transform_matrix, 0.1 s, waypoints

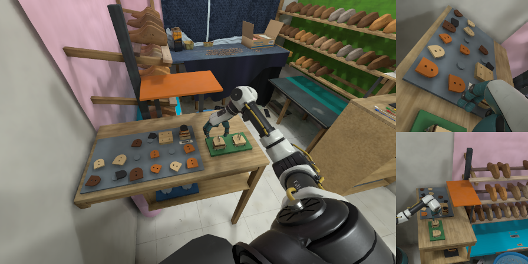R 466 -399 102, 0 0 -100, 49 87 0, 66, tips 15 6 124, 24 87 125, 7 87 126, -10 40 66, -21 39 59. Base. Head -31 44. Camera 62 -49 624, 62 -38 -69, -52 -85 0
matrix: -0.874 0.487 0.002 0.466 0.487 0.874 -0.003 -0.399 -0.003 -0.002 -1.000 0.102; gripper: 0.066; thumb: 0.015 0.006 0.124; index: 0.024 0.087 0.125; middle: 0.007 0.087 0.126; ring: -0.010 0.040 0.066; little: -0.021 0.039 0.059
base: 0.000 0.000 0.000
head: -0.549 0.760

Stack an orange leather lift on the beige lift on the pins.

matrix: -0.493 0.870 -0.003 0.489 0.870 0.493 -0.002 -0.342 0.000 -0.004 -1.000 0.102; ring: -0.010 0.040 0.065
base: 0.000 0.000 -0.001
head: -0.538 0.761
